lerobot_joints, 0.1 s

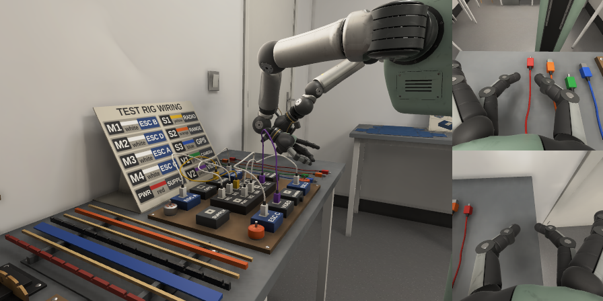R joints 98 18 -128 91 -24 -31 -139, 716 -29 81, 70 24 -67, 37 -93 7, 24, tips 0 -22 145, 23 102 129, 0 20 146, -23 103 129. L joints 89 6 -133 63 -56 75 78, 425 29 43, -78 -34 -53, -36 93 -7, 23, tips 0 21 145, 23 -103 129, 0 -20 146, -23 -102 129. Torso joints 720. Base. Camera -238 940 317, 77 -60 -21, -61 -79 0
{"right_j1.pos": 97.9, "right_j2.pos": 18.4, "right_j3.pos": -127.6, "right_j4.pos": 90.6, "right_j5.pos": -23.7, "right_j6.pos": -30.9, "right_j7.pos": -138.6, "right_grip.pos": 19, "right_thumb_x.pos": 0.0, "right_thumb_y.pos": -22.0, "right_thumb_z.pos": 145.2, "right_index_x.pos": 23.0, "right_index_y.pos": 102.4, "right_index_z.pos": 128.8, "right_middle_x.pos": 0.0, "right_middle_y.pos": 19.6, "right_middle_z.pos": 146.4, "right_ring_x.pos": -23.0, "right_ring_y.pos": 102.6, "right_ring_z.pos": 128.9, "left_j1.pos": 89.1, "left_j2.pos": 5.6, "left_j3.pos": -133.2, "left_j4.pos": 63.3, "left_j5.pos": -55.8, "left_j6.pos": 74.8, "left_j7.pos": 78.1, "left_grip.pos": 19, "left_thumb_x.pos": 0.0, "left_thumb_y.pos": 21.0, "left_thumb_z.pos": 144.9, "left_index_x.pos": 23.0, "left_index_y.pos": -102.7, "left_index_z.pos": 128.9, "left_middle_x.pos": 0.0, "left_middle_y.pos": -20.1, "left_middle_z.pos": 146.5, "left_ring_x.pos": -23.0, "left_ring_y.pos": -102.1, "left_ring_z.pos": 129.2, "t1.pos": 720.0, "forward.pos": 0.0, "left.pos": 0.0, "turn_left.pos": 0.0}

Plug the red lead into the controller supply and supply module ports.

{"right_j1.pos": 97.9, "right_j2.pos": 18.4, "right_j3.pos": -127.6, "right_j4.pos": 90.7, "right_j5.pos": -23.7, "right_j6.pos": -30.9, "right_j7.pos": -138.6, "right_grip.pos": 19, "right_thumb_x.pos": 0.0, "right_thumb_y.pos": -22.1, "right_thumb_z.pos": 145.1, "right_index_x.pos": 23.0, "right_index_y.pos": 102.4, "right_index_z.pos": 128.8, "right_middle_x.pos": 0.0, "right_middle_y.pos": 18.9, "right_middle_z.pos": 146.5, "right_ring_x.pos": -23.0, "right_ring_y.pos": 102.2, "right_ring_z.pos": 128.8, "left_j1.pos": 87.9, "left_j2.pos": 7.6, "left_j3.pos": -129.8, "left_j4.pos": 66.7, "left_j5.pos": -56.7, "left_j6.pos": 70.5, "left_j7.pos": 79.4, "left_grip.pos": 19, "left_thumb_x.pos": 0.0, "left_thumb_y.pos": 21.1, "left_thumb_z.pos": 145.0, "left_index_x.pos": 23.0, "left_index_y.pos": -102.8, "left_index_z.pos": 129.2, "left_middle_x.pos": 0.0, "left_middle_y.pos": -20.4, "left_middle_z.pos": 146.5, "left_ring_x.pos": -23.0, "left_ring_y.pos": -102.2, "left_ring_z.pos": 129.1, "t1.pos": 720.0, "forward.pos": -0.1, "left.pos": 0.0, "turn_left.pos": 0.0}
